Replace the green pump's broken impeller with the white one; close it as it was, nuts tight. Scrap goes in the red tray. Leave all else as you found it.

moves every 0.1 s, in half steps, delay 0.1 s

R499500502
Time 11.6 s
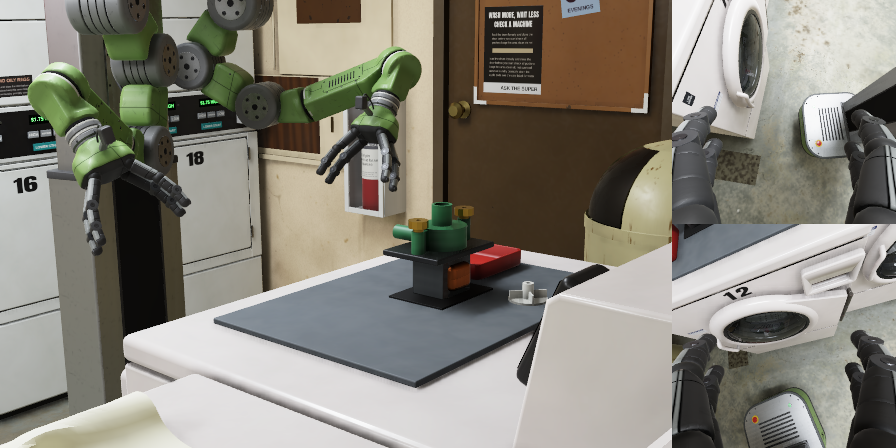C513 R422577591553578466424526441126t518426647i518574647m482574647r482426647e406561680 L508577687464580451418499558126t518574647i518426647m482426647r482574647e459546739

R499494502 L497494500
R500480500e500482500 L497480500e500480500
R498462499e500466497 L499462502e500464500
R497450500e500454497 L499450502e500452500
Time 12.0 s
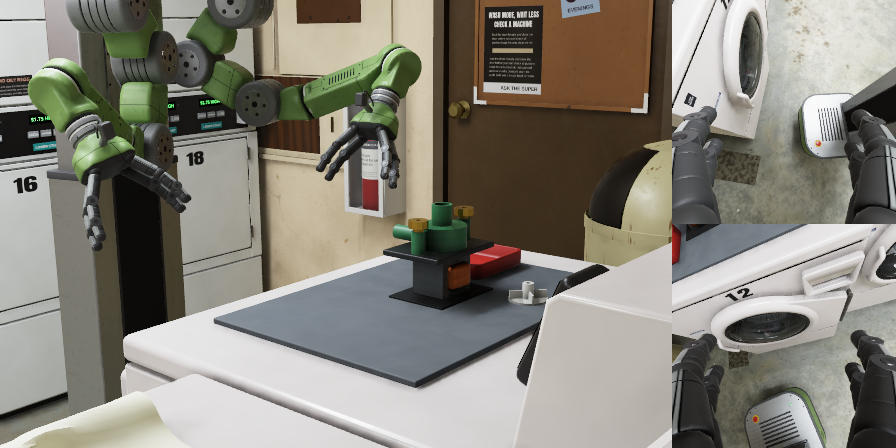C513 R422574591553578466424526441126t518426647i518574647m482574647r482426647e406560680 L508574686464580451418498558126t518574647i518426647m482426647r482574647e459544739

R497446500e500452497 L499446502e500450500
R499448502e500452500 L499448502e500450500
R499460502e500456503 L499460502e500458500
R499476502e501466506 L498476499e500474500
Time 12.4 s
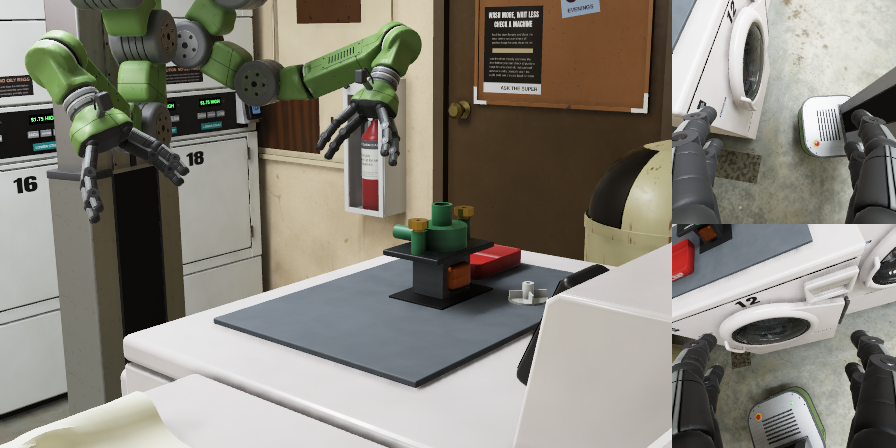C513 R422563591553578466424526441126t518426647i518574647m482574647r482426647e406550679 L508563687464580451418499558126t518574647i518426647m482426647r482574647e459534739

hold
hold
R498500499 L499498502
hold
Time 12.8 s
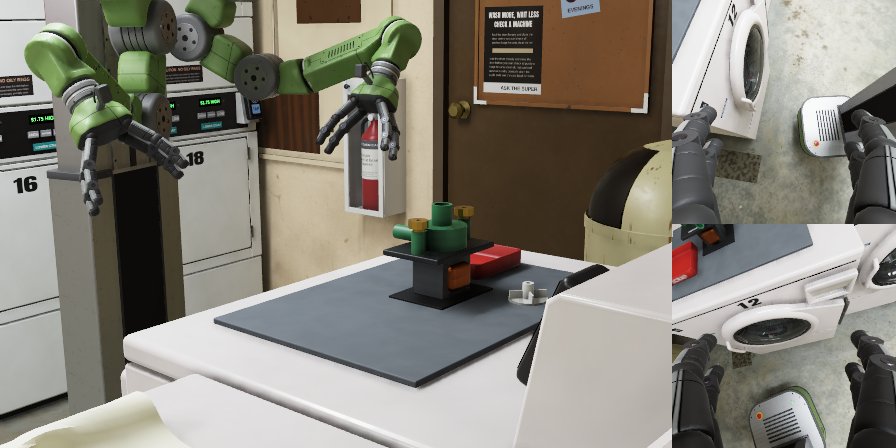C513 R422562591553578466424526441126t518426647i518574647m482574647r482426647e406546680 L508562686464580451418499558126t518574647i518426647m482426647r482574647e459530739

hold
B502498499
B510493494
B521486488
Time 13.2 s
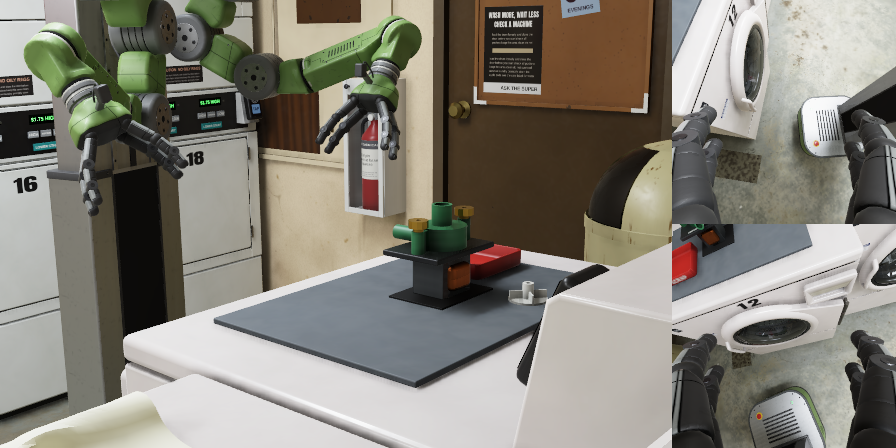C513 R422561591553578466423526441126t518426647i518574647m482574647r482426647e406546679 L508561686464580451418499558126t518574647i518426647m482426647r482574647e459530739

B532479481
B540472476
B547466471
B552463469
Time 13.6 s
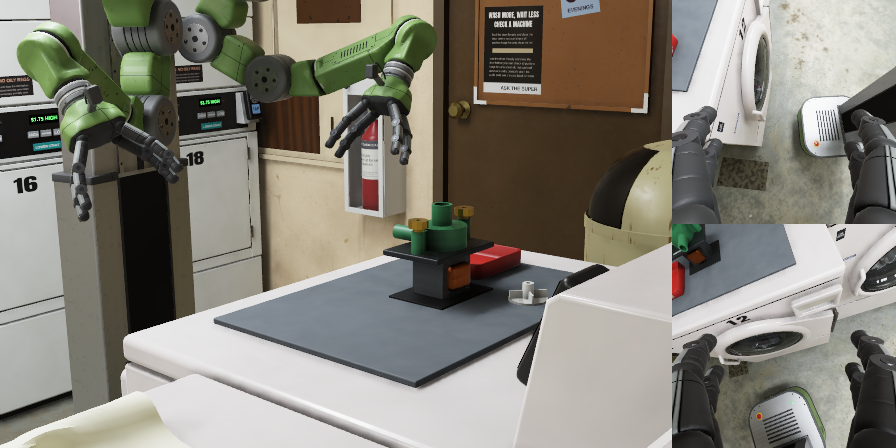C513 R422561575551578463420526446126t518426647i518574647m482574647r482426647e410546667 L514561665461580453422499562126t518574647i518426647m482426647r482574647e467531723

B554462467
B553462468
B550464469
B545468473
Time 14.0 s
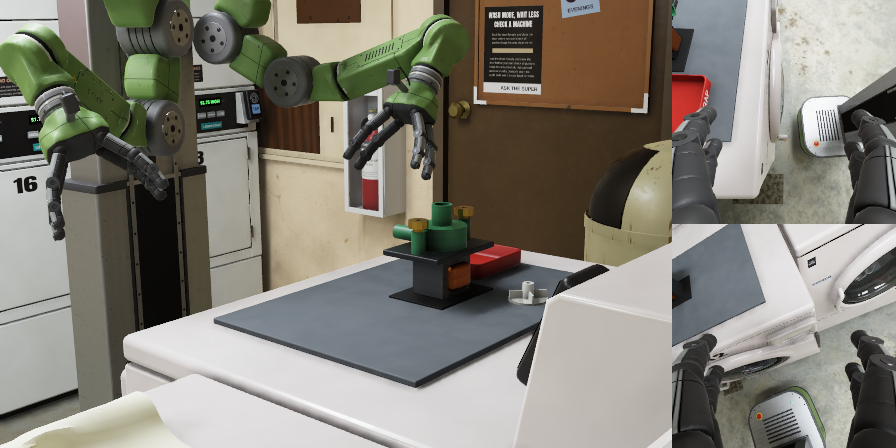C513 R421562548547578458415526453126t518426647i518574647m482574647r482426647e418546642 L521562629457580458428498569126t518574647i518426647m482426647r482574647e479530693

B538474477
B529480483
B518487488
B508494495
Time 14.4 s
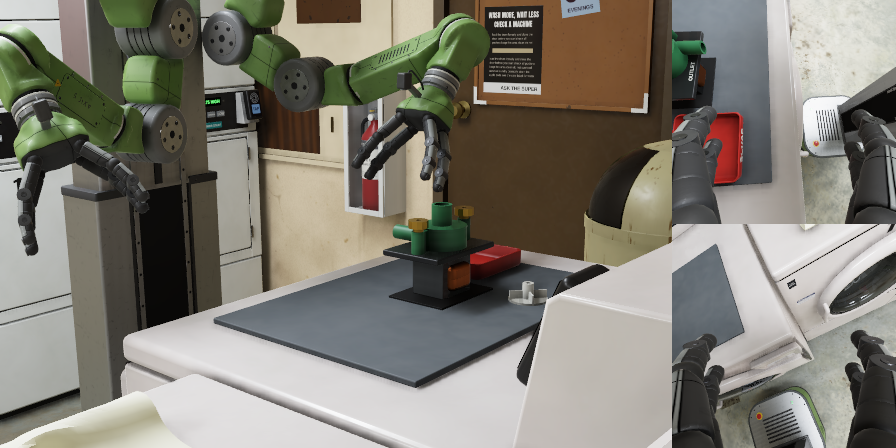C513 R418562531544578456413526459126t518426647i518574647m482574647r482426647e421546623 L523562605455580461433498574126t518574647i518426647m482426647r482574647e485530670

hold
hold
hold
hold
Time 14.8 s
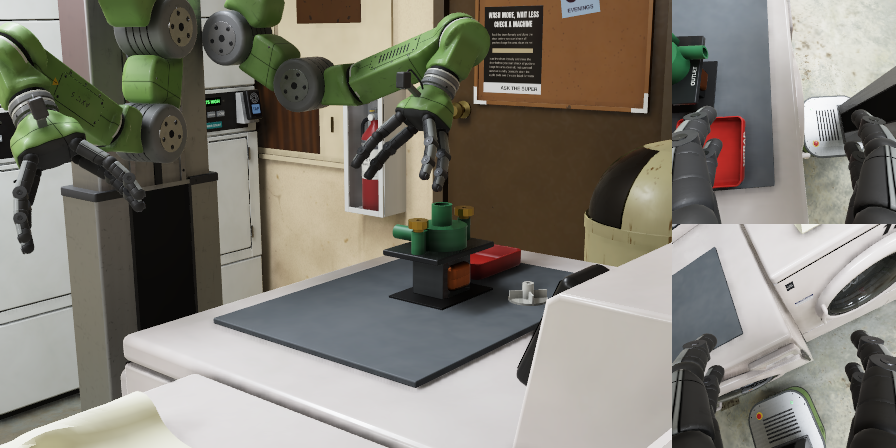C513 R417561532544578455413526459126t518426647i518574647m482574647r482426647e422546621 L522561606455580460433499574126t518574647i518426647m482426647r482574647e486530667

hold
hold
hold
hold
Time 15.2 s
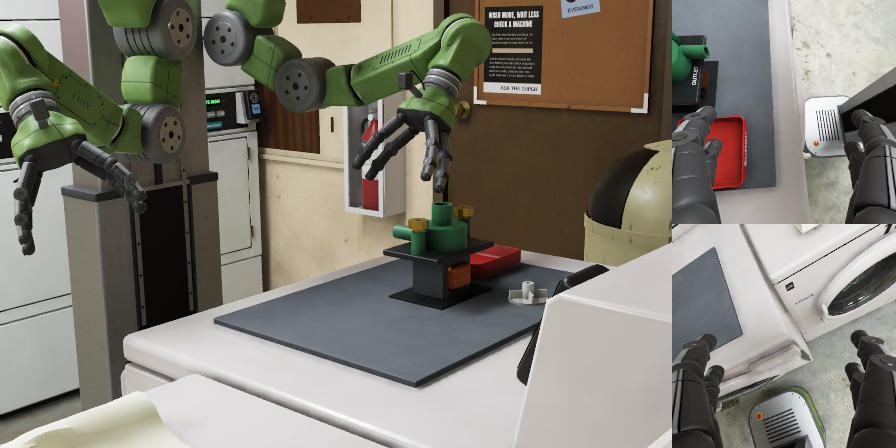C513 R418562530544578455413526459126t518426647i518574647m482574647r482426647e421546621 L523562604454580460433498574126t518574647i518426647m482426647r482574647e486530667

hold
hold
hold
hold
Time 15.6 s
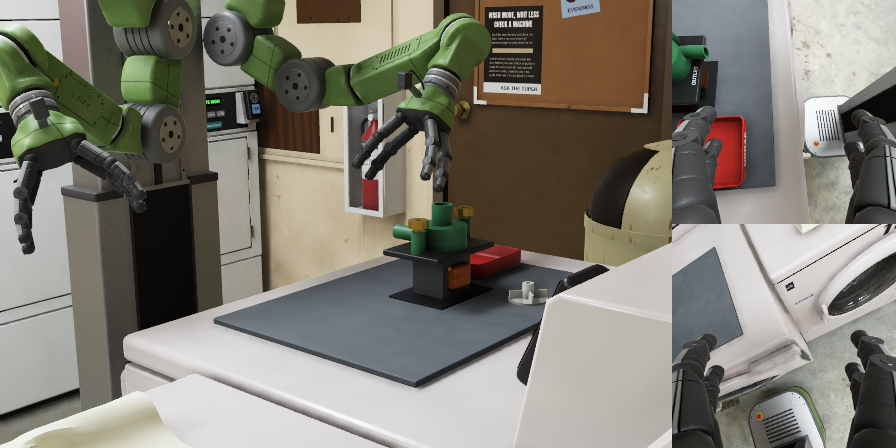C513 R418562531544578455413526459126t518426647i518574647m482574647r482426647e421546620 L523562605454580460433499574126t518574647i518426647m482426647r482574647e486530667

hold
hold
Rt500505500i500495500m500495500r500505500 Lt500495500i500505500m500505500r500495500
Rt500510500i500490500m500490500r500510500 Lt500489500i500511500m500511500r500489500
Rt500511500i500489500m500489500r500511500 Lt500488500i500512500m500512500r500488500
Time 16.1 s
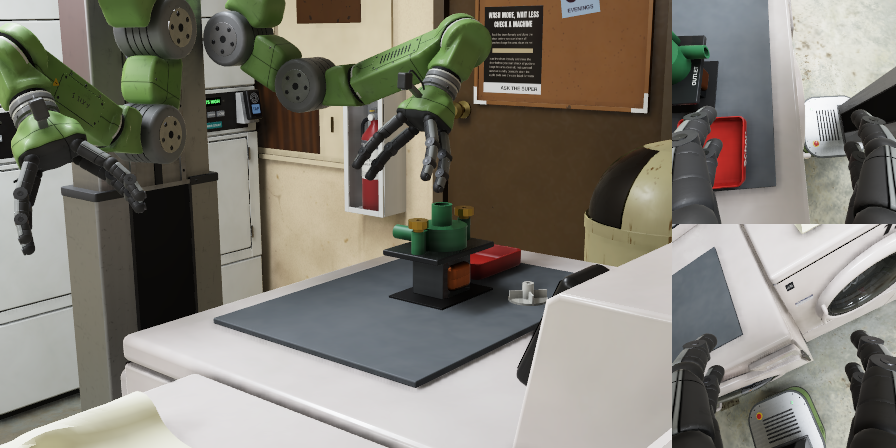C513 R418562531544578455413526459126t518427647i518573647m482573647r482427647e421546621 L523562605454580460433499574126t518573647i518427647m482427647r482573647e486530667

Rt500510500i500489500m500489500r500511500 Lt500490500i500511500m500511500r500489500
Rt500507500i500489500m500489500r500511500 Lt500493500i500511500m500511500r500489500
Rt500506500i500489500m500489500r500511500 Lt500495500i500511500m500511500r500489500
Rt500505500i500489500m500489500r500511500 Lt500495500i500511500m500511500r500489500
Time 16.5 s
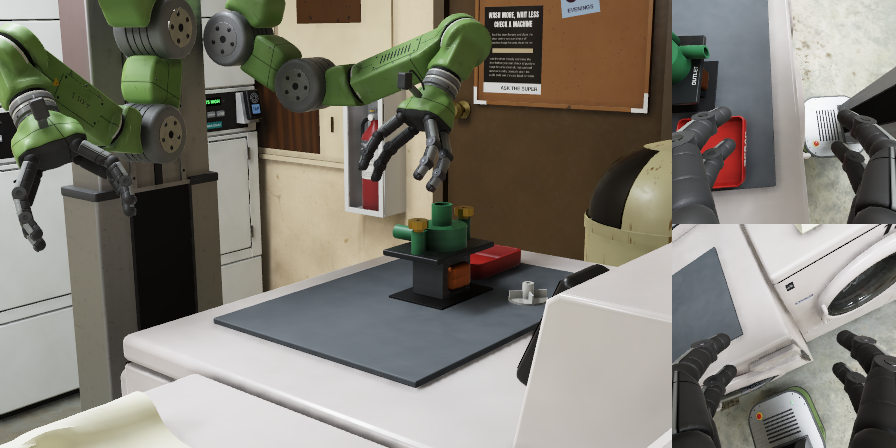C513 R418562531544578455413526459102t518441647i518558647m482558647r482442647e421546621 L523562605454580460433499574101t518559647i518442647m482442647r482558647e486530667

Rt500506500i500489500m500489500r500511500 Lt500494500i500511500m500511500r500489500
Rt500507500i500489500m500489500r500511500 Lt500493500i500511500m500511500r500489500
Rt500508500i500489500m500489500r500511500 Lt500492500i500511500m500511500r500489500
Rt500509500i500489500m500489500r500511500 Lt500491500i500512500m500512500r500488500
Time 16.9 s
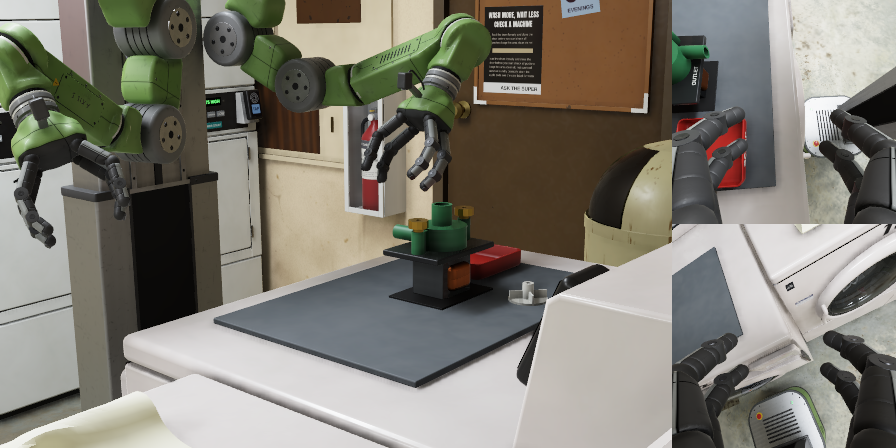C513 R418562531544578455413526459081t518448647i518545647m482545647r482455647e421546621 L523562605454580460433499574080t518552647i518455647m482455647r482545647e486530667

Rt500509500i500488500m500488500r500512500 Lt500491500i500512500m500512500r500488500
Rt500509500i500488500m500488500r500512500 Lt500491500i500512500m500512500r500488500
Rt500509500i500487500m500487500r500513500 Lt500490500i500512500m500512500r500488500
Rt500512500i500487500m500487500r500513500 Lt500488500i500513500m500513500r500487500
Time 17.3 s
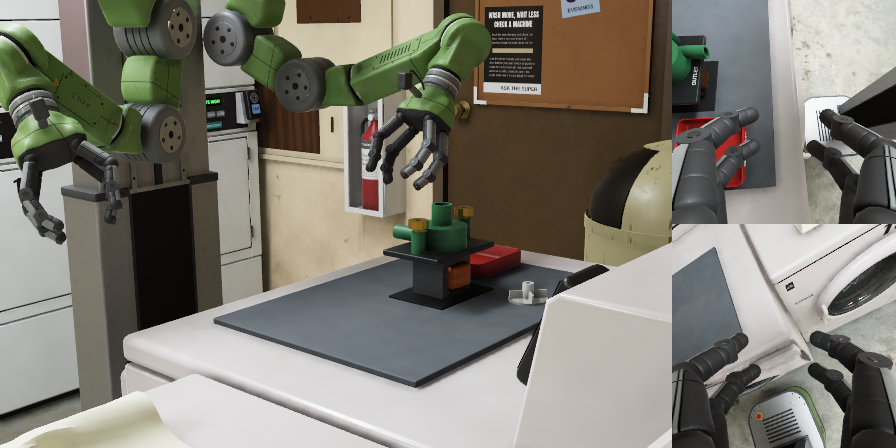C513 R418562531544578455413526459057t518459647i518532647m482532647r482468647e421546621 L523562605454580460433499574056t518541647i518469647m482469647r482531647e486530667

Rt500512499i500494499m500494499r500506499 Lt500488500i500512500m500512500r500488500
Rt500513499i500494499m500494499r500506499 Lt500487500i500506500m500506500r500494500
Rt500510499i500497499m500497499r500503499 Lt500487500i500504500m500504500r500496500
Rt500513495i500477491m500477491r500523491 Lt500492498i500513496m500513496r500487496
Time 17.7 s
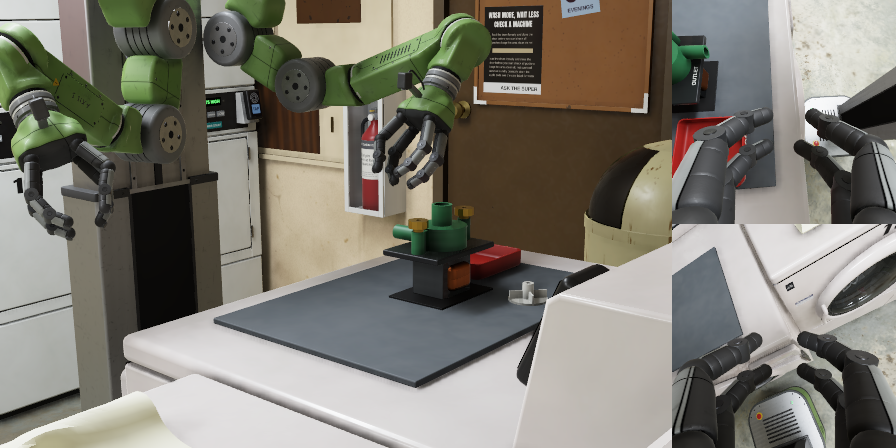C513 R418562531544578455413526459031t518474646i518521646m482521646r482479646e421546621 L523562605454580460433499574028t518526647i518482647m482482647r482518647e486530667

Rt500501500i500499500m500499500r500501500 Lt500499500i500502500m500502500r500498500
Rt500501500i500498500m500498500r500502500 Lt500498500i500499500m500499500r500501500
Rt500515495i500483492m500483492r500517492 L509496504502500494500
Rt500501501i500505502m500505502r500495502 L524492508503500485500t500497500
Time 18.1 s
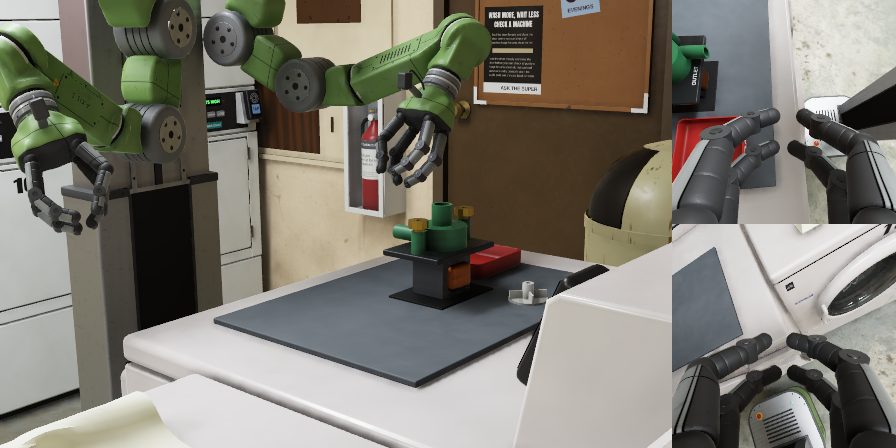C513 R418562531544578455413526459016t518481645i518513645m482513645r482487645e421546621 L523562605454580460433499574016t518519647i518487646m482487646r482513646e486530667

Rt500507498i500490496m500490496r500510496 L542486513505502476500
Rt500492504i500514505m500512504r500488504 L554480517508502469500e513488492
Ri500510503 L564478521510502465500e514492491
L566478521511504464500e515498493
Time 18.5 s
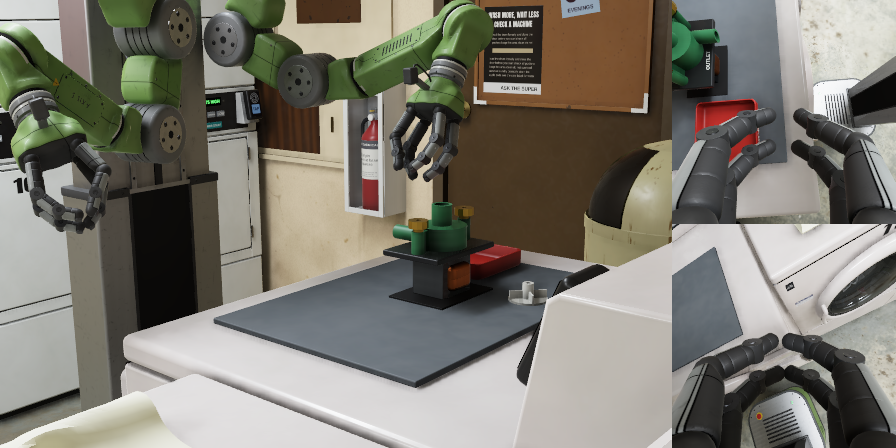C513 R418562531544578455413526459008t518486645i518509644m482510644r482490644e421546620 L533559608469588465434507575016t518516647i518484647m482484647r482516647e489528665

Rt500498501e500500500 L566480521513504462500e514502491
L564480521513504462500
L564480521511502464500
L563480518511502464500
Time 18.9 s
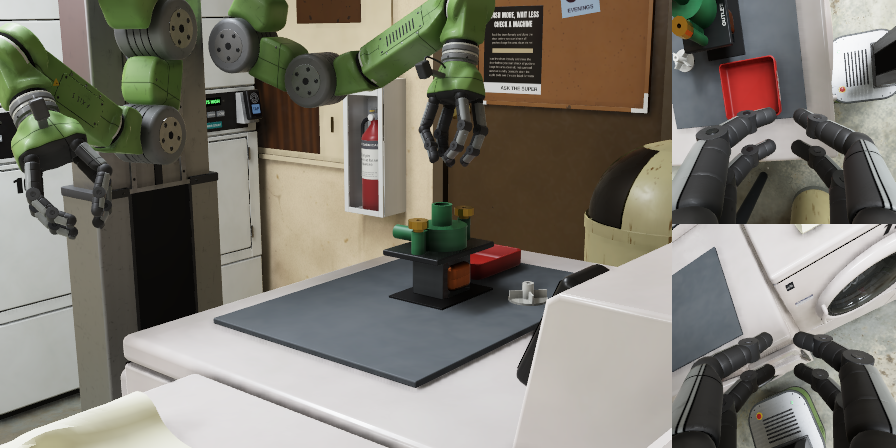C513 R418562531544578455413526459020t518482647i518517646m482518646r482482646e421546620 L546555612490595472439516577016t518516647i518484647m482484647r482516647e491528664

L565480520513504462500
L562480520513504462500
L554482517511502468500
L542486513508502476500
